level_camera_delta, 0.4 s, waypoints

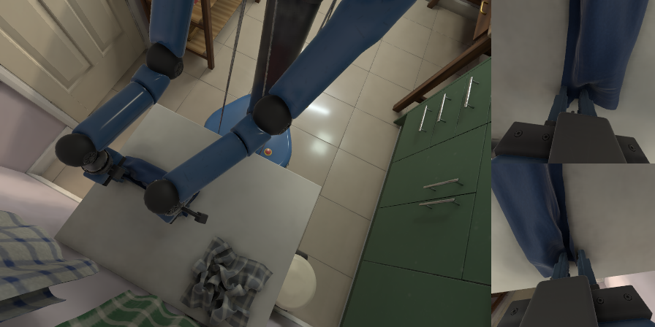R -339 724 177, 0 100 0, -45 0 -90, 19. L -142 727 74, 0 100 0, 60 0 80, 23. Base. Camera 1521, 8 95 30, 100 -8 0

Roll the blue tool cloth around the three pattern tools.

R499500499500500500496 L501501501500500500495 B500500500
